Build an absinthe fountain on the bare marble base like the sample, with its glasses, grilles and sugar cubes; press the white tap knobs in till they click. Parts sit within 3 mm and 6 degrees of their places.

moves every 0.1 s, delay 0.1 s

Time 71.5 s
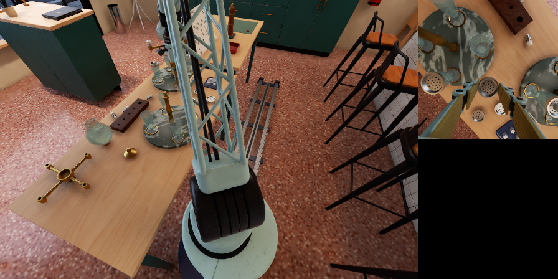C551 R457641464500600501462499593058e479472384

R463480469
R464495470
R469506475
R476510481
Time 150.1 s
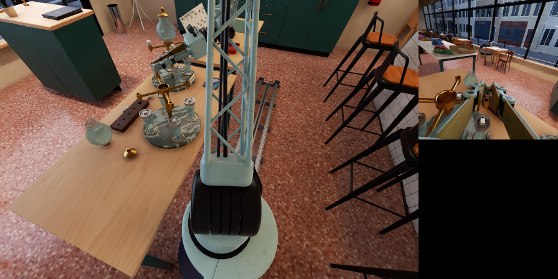C551 R439605448411535472470500595022e512483399

R500506500
R500506500
R500505500
R500505500501501500500
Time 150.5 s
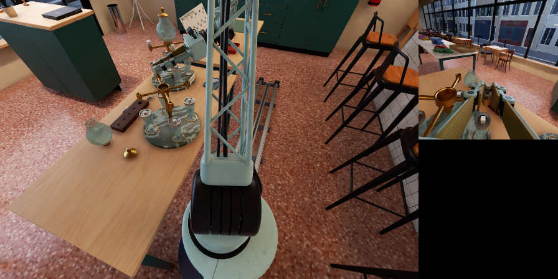C551 R439607448411535471470501595022e512484400

R500505500
R500505500
R500505500
R500505501499499499500
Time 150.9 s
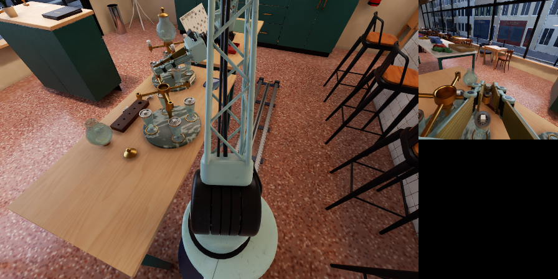C551 R439609448411535473471500596022e512485401

R500505501498500499500
R499506502497500498500
R499506501496500498500
R499507502496500498500
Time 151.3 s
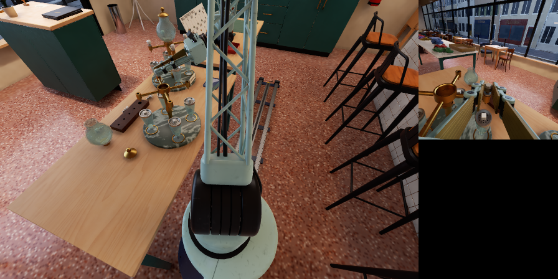C551 R439611448411536471470503595022e512486403

R500508501496500498500
R500509500497500498500
R500509499498500498500
R500510498498499498500
